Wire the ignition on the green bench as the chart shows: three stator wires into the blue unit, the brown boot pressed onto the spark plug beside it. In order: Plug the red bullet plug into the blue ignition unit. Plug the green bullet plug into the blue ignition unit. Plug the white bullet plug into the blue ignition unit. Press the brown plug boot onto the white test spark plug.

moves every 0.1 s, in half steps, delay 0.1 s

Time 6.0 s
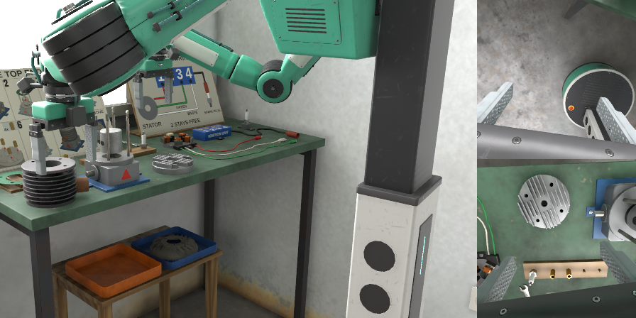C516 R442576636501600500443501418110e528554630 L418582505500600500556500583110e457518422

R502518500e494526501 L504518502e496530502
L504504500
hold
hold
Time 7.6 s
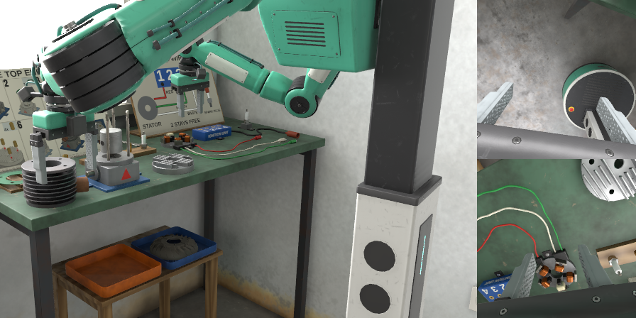C516 R469587672502598517416511447056e554565643 L418585505500600500556500583110e457521421

R568522585516532502500
R567522583516534500489
R565522581516534502500
R563520576516532502489
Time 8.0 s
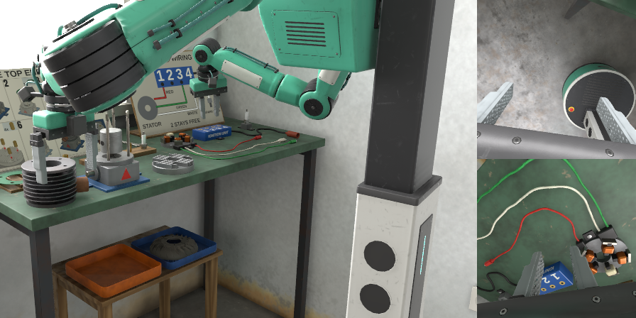C516 R483592689506596527406515470035e564566645 L418585505500600500556500583110e457521421

R562520574516534502500e536500514
R558520568516534502500
R555520566516534502500
R553520561516532502500
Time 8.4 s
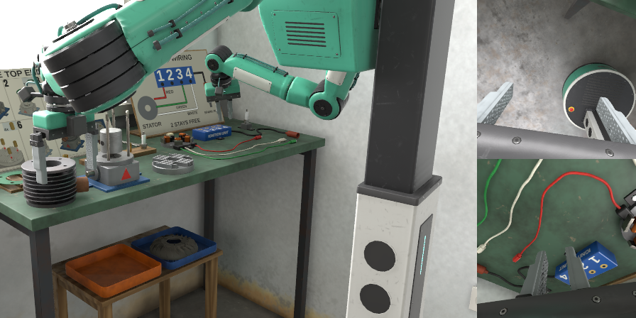C516 R495597704513592536401515497024e571566647 L418585505500600500556500583110e457521421

R548516557516534502500
R546518551514534502500
R541518546514532502500
R539518542516532502500
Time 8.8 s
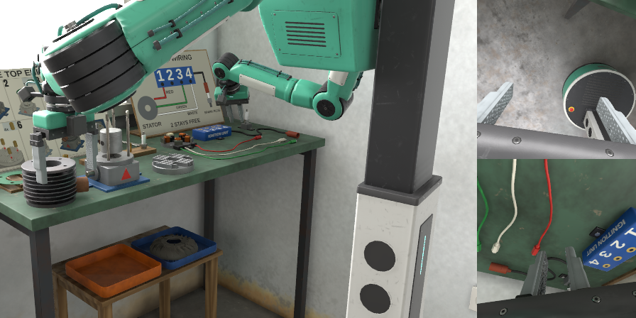C516 R504601716521588542403513522024e573567648 L418585505500600500556500583110e457521421

R536516538516534502500
R534516535516534502500
R532514531516534502500e489496505
R527514527514532502500
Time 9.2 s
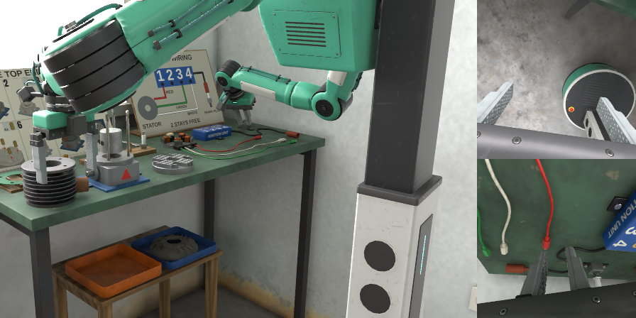C516 R511605723531584545412507547024e572567647 L418585505500600500556500583110e457521421

R525514523514532502500
R520512518514528500500
R515510512510522501500
R511510509506514501500
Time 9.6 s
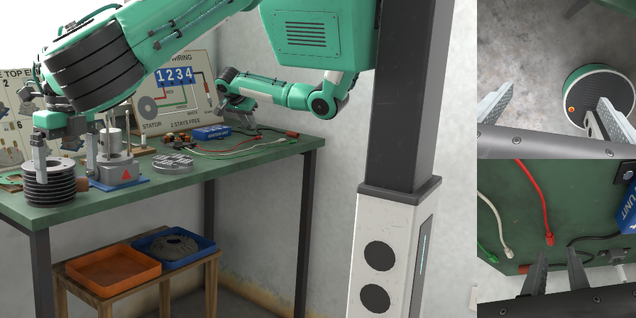C516 R515608728540579546423501564024e568566647 L418585506500600500556500583110e457521421

R509506505504508502500
hold
R502498500500500500500
hold
R502502500
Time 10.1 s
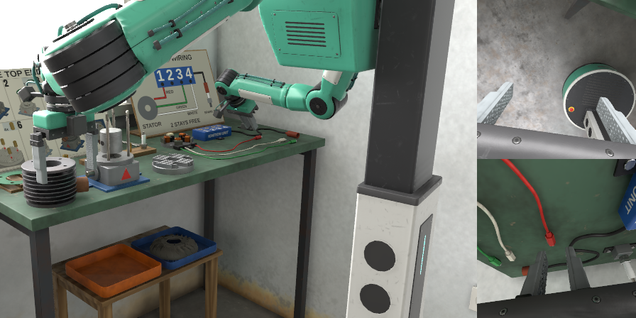C516 R516609728541579546426500567024e568566647 L418585505500600500556500583110e457521421

R510510501
R519520504500502500500
R523528508
R523532510500502500500
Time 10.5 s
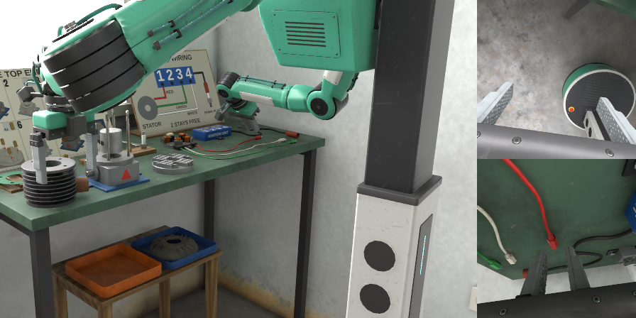C516 R519612729542579545426500568024e569566647 L418585505500600500556500583110e457521421

R521528510500502500500
R517524510
R513518509
R509512507
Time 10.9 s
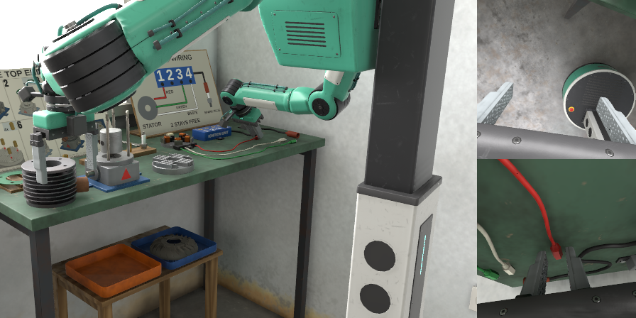C516 R522618731542579545427500568024e570567647 L418585506500600500556501583110e457521421

hold
R502500502
R502500502500500500476
hold
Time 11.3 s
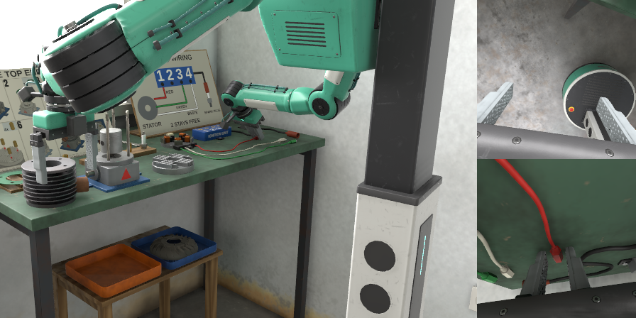C516 R522619732543579545427500568018e570566647 L418585505500600500556500583110e457521421

hold
hold
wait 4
R502484500499502506500
R498468500496506515500
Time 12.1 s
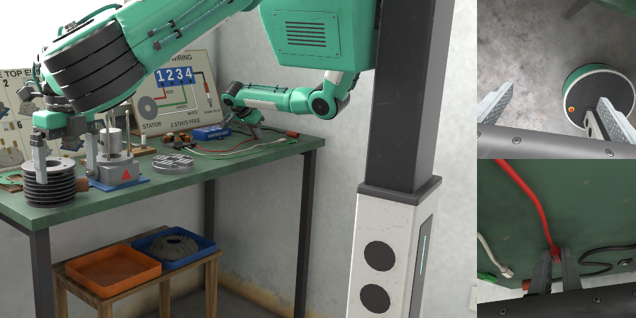C516 R522618732542579544427500569013e570566647 L418585506500600500556500583110e457521421

R494458499494512523500
R488456497493516529500
R481456496492518533500e492498503
R477458496490518533500
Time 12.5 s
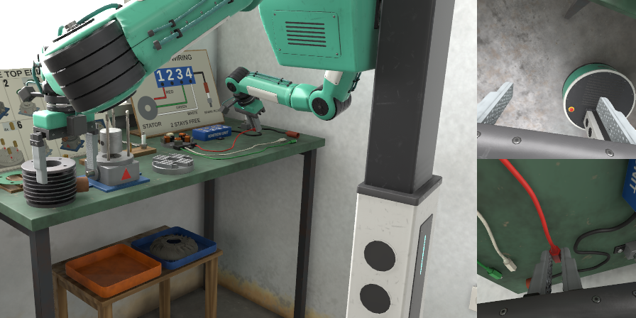C516 R519609731529589536436490576013e570567647 L418585505500600500556501583110e457521421

R474464497490518533500
R469468495490518535500
R465468494492518535500
R463470492492518533500
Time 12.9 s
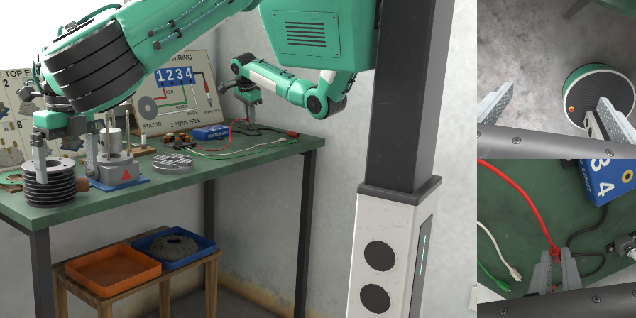C516 R513602730510596527451481585013e566567646 L418585506500600500556501583110e457521421

R461474492492518533500
R459478492492518533500
R457482493492518535500
R455484493490518535500
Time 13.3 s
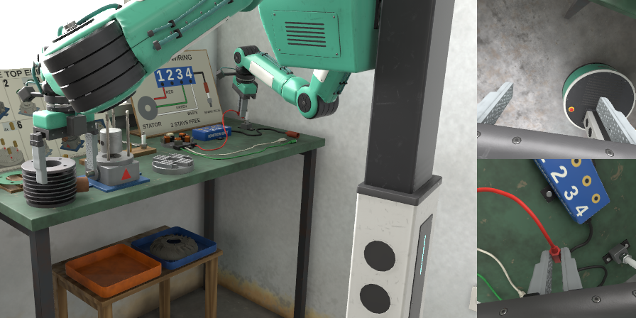C516 R503597729489597520468477592013e559567643 L418585506500600500556501583110e457521421

R455486493492518533500
R455488493492518533500
R455492493492518535500
R455494495492518535500
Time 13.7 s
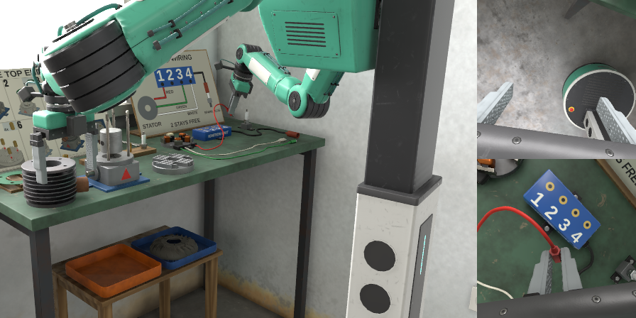C516 R493595727468593517487478597013e552567638 L418585506500600500556500583110e457521421

R455498495492518535500
R457500497492518533500
R462502498492518533500
R464506498492518535500
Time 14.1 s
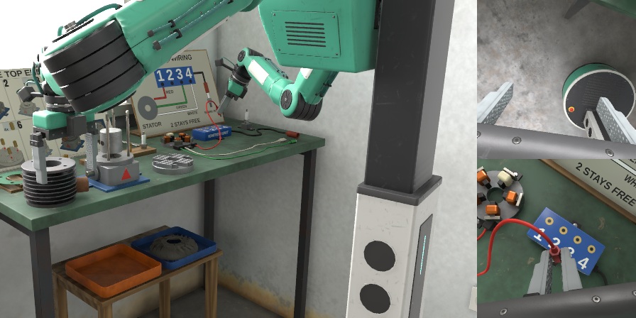C516 R483596726448584516505484599013e546567633 L418585505500600500556500583110e457521421

R466508498492518535500
R468510499492518533500
R472512501492516533500
R480514504493516529500
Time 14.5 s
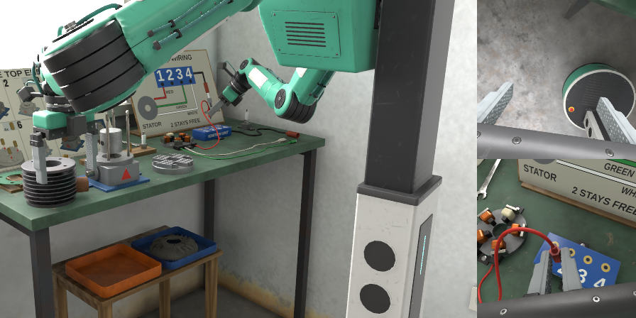C516 R476598726431570519520493598013e542567628 L418585505500600500556500583110e457521421

R484514504494512523500
R488512503496508517500
hold
R500502500500502502500
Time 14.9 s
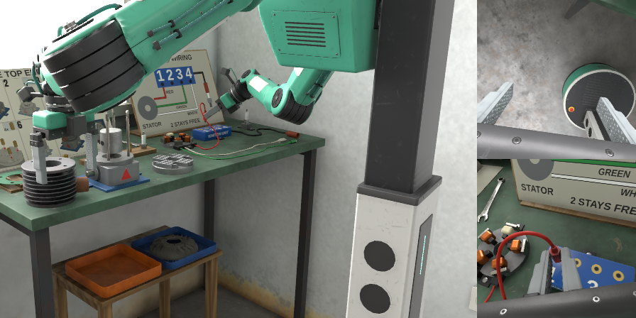C516 R473601727424562522527500596013e541567626 L418585505500600500556500583110e457521421

hold
hold
R504498502
hold
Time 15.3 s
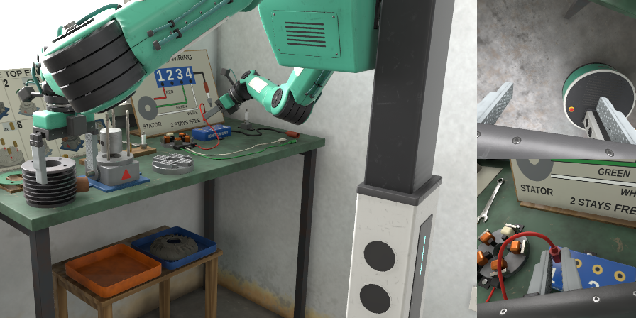C516 R473601727424562522528499596013e541567626 L418585505500600500556500583110e457521421

R504498502
R504496502
hold
hold
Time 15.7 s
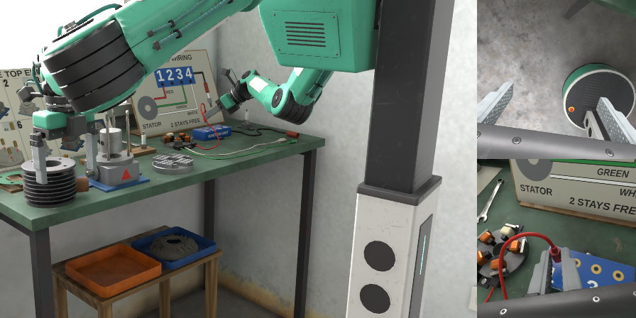C516 R473600727424562522527499596013e541567626 L418585505500600500556500583110e457521421

hold
R492504501
R482508502498500502500
R482516502
R488522501498500500500
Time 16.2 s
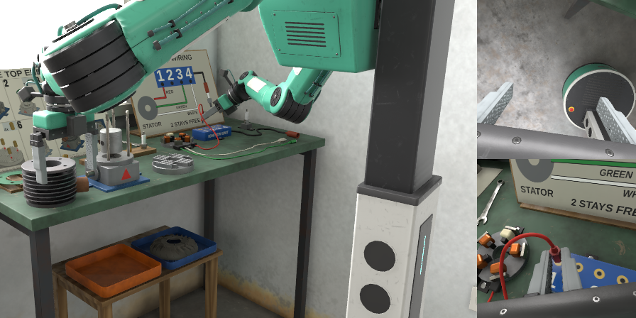C516 R470602727424561522527500596013e540566627 L418585505500600500556500583110e457521421

R494522501498500500500
R500518500
R502520500
R502524500
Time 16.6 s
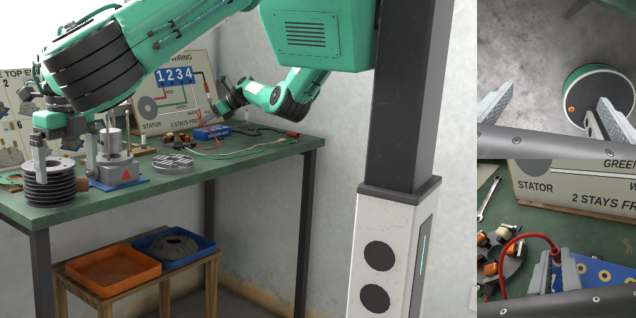C516 R469607727424561521527501596013e540566628 L418585505500600500556500583110e457521421

R502526500498500498500
R502532500498500496500
R502532500497500494500
R502526500
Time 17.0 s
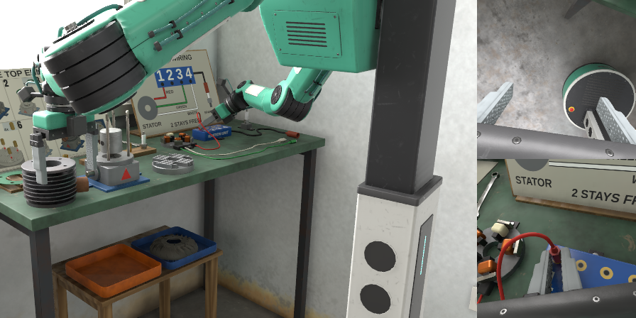C516 R469610727424561521528501596013e540565629 L418585505500600500556500583110e457521422

hold
hold
R502510500498500496500
R502498500500500498500
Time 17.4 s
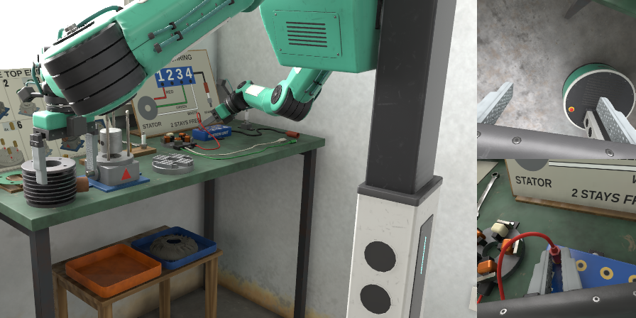C516 R469610727424561521528501596013e540565629 L418585505500600500556500583110e457521422

R502496500
R502496500500500500500
hold
hold
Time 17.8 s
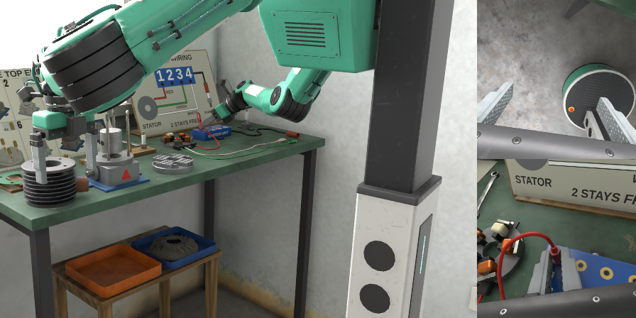C516 R469609727424561521528501596013e540566628 L418585506500600500556500583110e457521421

R502496500500500500511
hold
hold
hold
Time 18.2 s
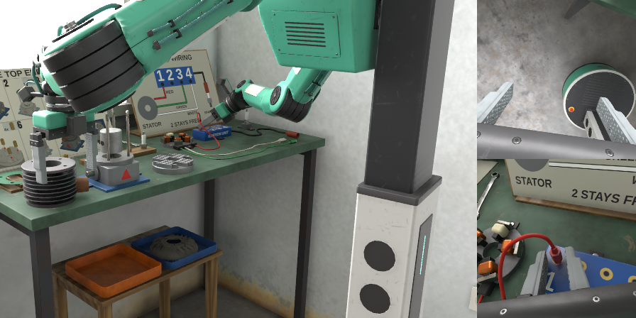C516 R469609727424561521528501596024e540566628 L418585505500600500556500583110e457521421

R506496499
R518486496
R533476490500498496500
R543472487502492486500e524512495
R547472487507486475500
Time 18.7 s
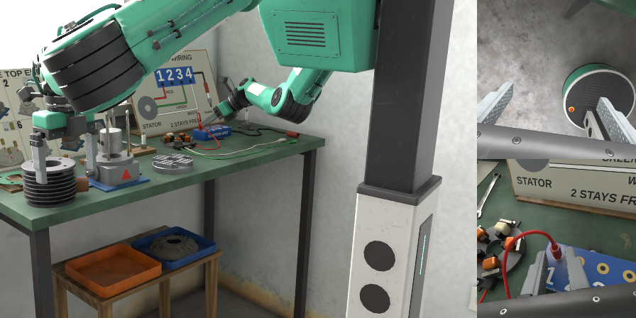C516 R473606726425563520526500596024e542568626 L418585505500600500556500583110e457521421

R553476486509484471500
R555478486509482469500
R557480486507482469500
R561482485508482467500
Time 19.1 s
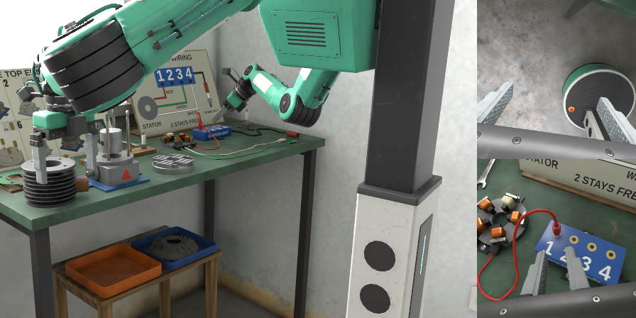C516 R484601723438577517513489599024e549570627 L418585505500600500556500583110e457521421

R565484483508482467500
R567486483508482467500
R567488485509482469500
R567490485509482469500
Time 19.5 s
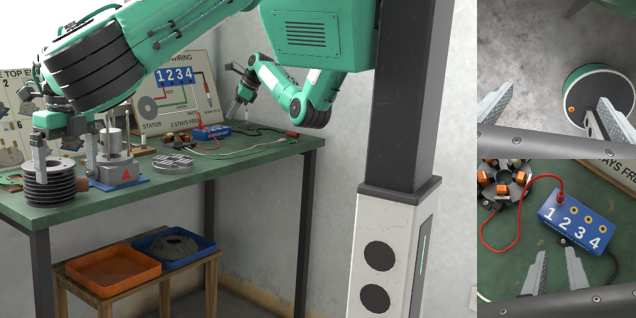C516 R497597720456589516497481598024e557572629 L418585505500600500556500583110e457521421

R567492487506482467500
R569496486506484467500
R567498487508484467500
R565500487508482467500e553506510
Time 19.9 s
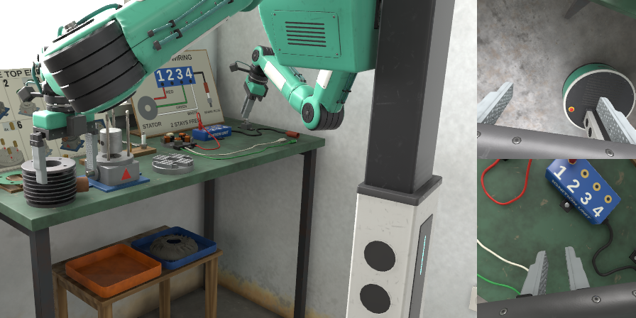C516 R511596717476596517480478595024e567574630 L418585506500600500556500583110e457521421

R565502489508482467500e556504512
R565504489509482469500e555502508
R563508489509482469500
R559510492509484469500
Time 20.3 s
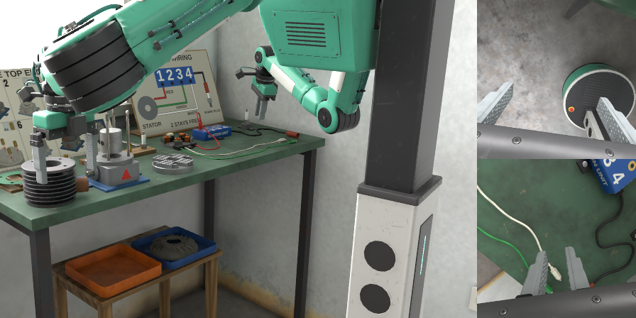C516 R525597714497598522462478590024e579575631 L418585506500600500556501583110e457521421

R558512494508484467500
R554512496508482467500
R550516497508482467500
R546518499509484469500
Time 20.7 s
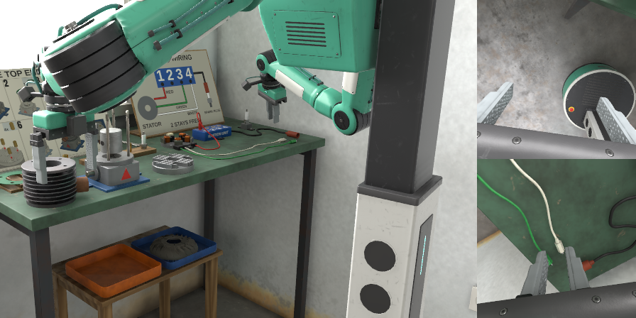C516 R537599713517594529446484583024e589574632 L418585505500600500556500583110e457521421

R542522499509484469500
R538524502509484469500
R530524503507484469500e532490515
R525522505507486473500
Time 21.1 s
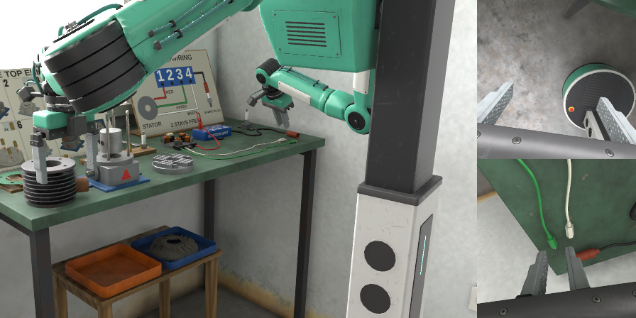C516 R545604713534586538434493575024e597573634 L418585505500600500556500583110e457521422

R519524506506488479500
R515522504504492485500
R508512503
hold
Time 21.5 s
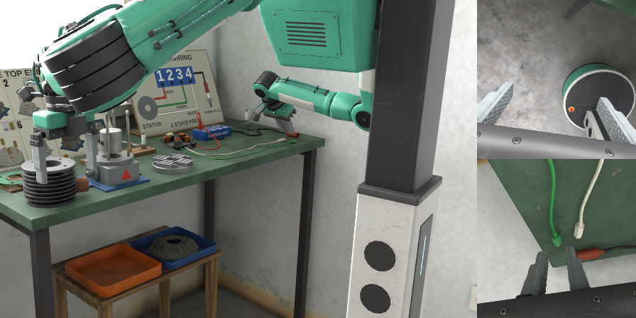C516 R548609715542579544428500569024e600572635 L418585506500600500556501583110e457521422

hold
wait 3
R500500498
hold
R500500498
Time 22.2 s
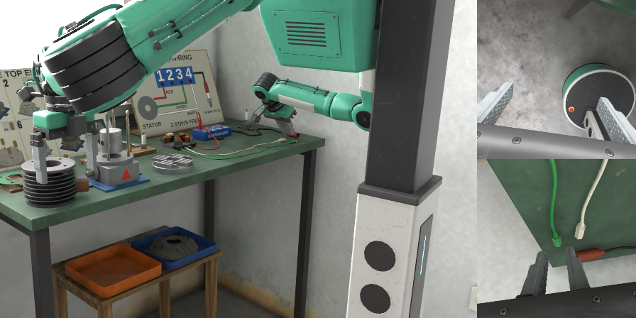C516 R548609715542579544428500569024e599572635 L418585506500600500556501583110e457521422

hold
hold
R509508505
R513520513500502500500
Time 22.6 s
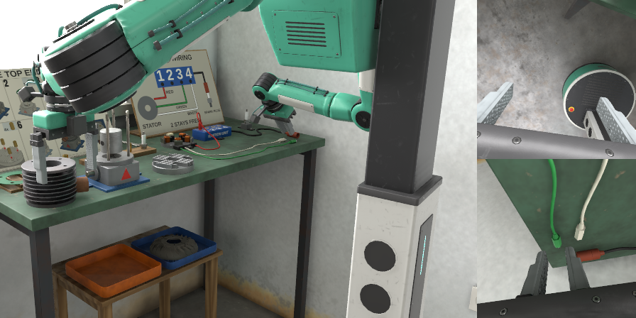C516 R548610715542579544428500569024e600572635 L418585505500600500556500583110e457521422

R518528518
R518528518500502500500
R518526516
R518522514
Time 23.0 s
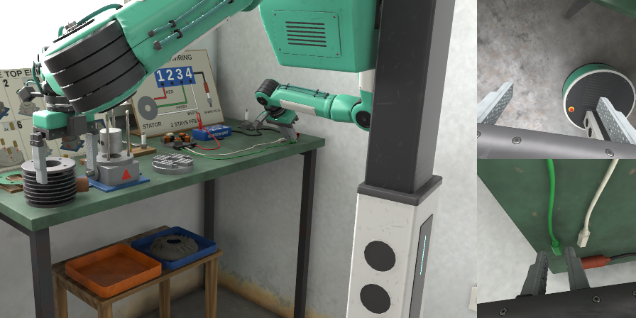C516 R552616718543579544429500570024e600572636 L418585506500600500556501583110e457521422

R513516511
R509512507
R504506504500500500500
hold
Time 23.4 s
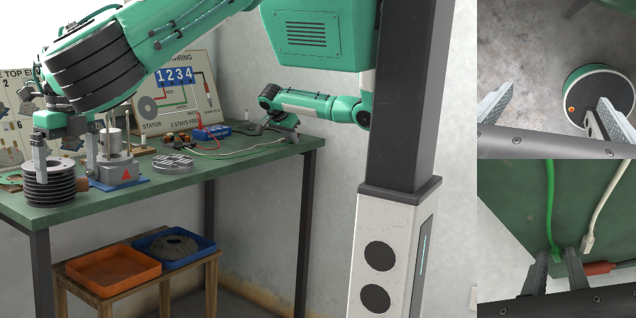C516 R553619720543579544429500570024e600571636 L418585505500600500556500583110e457521422

hold
R504500500500500500476
hold
hold
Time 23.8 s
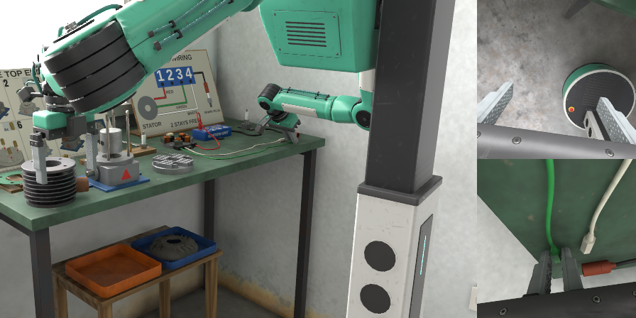C516 R553619720544579543429501570013e600571636 L418585505500600500556500583110e457521422

hold
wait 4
R498486502499504506500
R494470503497506512500
R488458503494510523500e495498507
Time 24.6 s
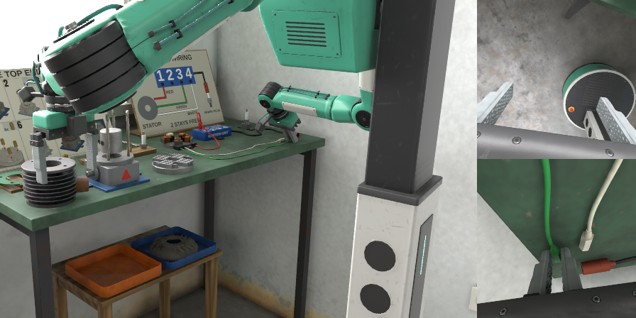C516 R553616720541581542431498572013e600571636 L418585506500600500556501583110e457521422

R482456504493516529500
R473456507492518533500
R465462510492518533500
R457464511492518535500
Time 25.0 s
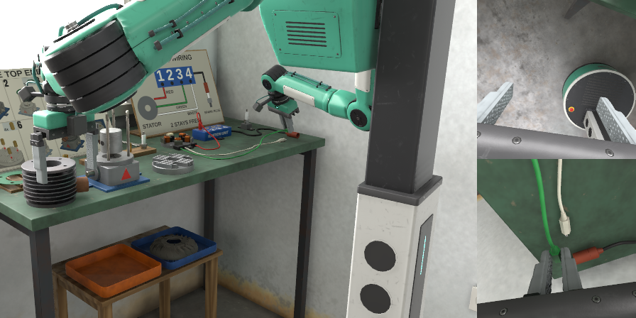C516 R547607722526591532442488580013e595572637 L418585505500600500556501583110e457521422

R451468511492518535500
R447470514492518535500
R443472514492518533500
R439476515492518533500e445494512
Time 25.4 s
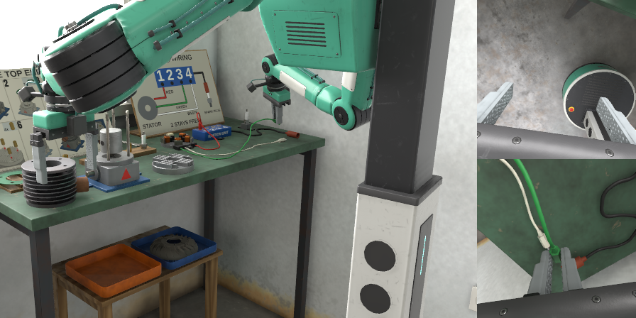C516 R535601725506597524457481588013e583572638 L418585506500600500556501583110e457521422

R437478517492516535500
R435482517492516535500
R433484517492518535500
R431486518492518533500
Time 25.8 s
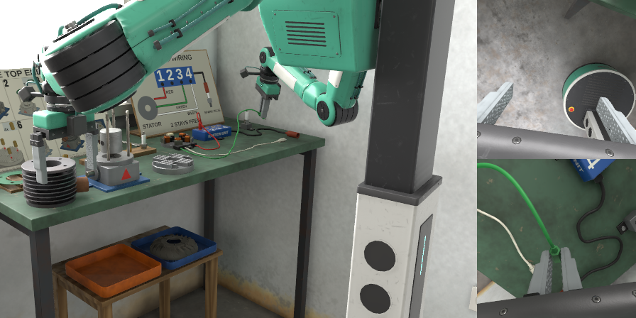C516 R521598728484597518474478594013e571570640 L418585506500600500556501583110e457521421

R431488518494518535500
R433492517494518535500
R435496517492518535500
R435498517492518533500
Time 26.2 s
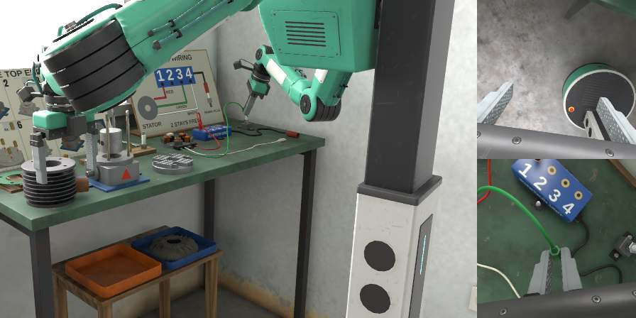C516 R506596732463591516493480598013e560568640 L418585506500600500556501583110e457521421

R437500517494518535500
R441504516494518535500
R447506516492518535500
R451508513492518535500e473492495
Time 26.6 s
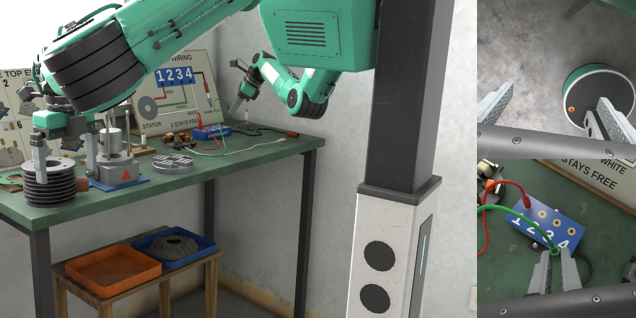C516 R493597735443581517510486599013e551566639 L418585506500600500556500583110e457521421

R457512513492518533500e477496494
R465514512493518531500e479496492
R473514509493516529500
R481512506496512523500
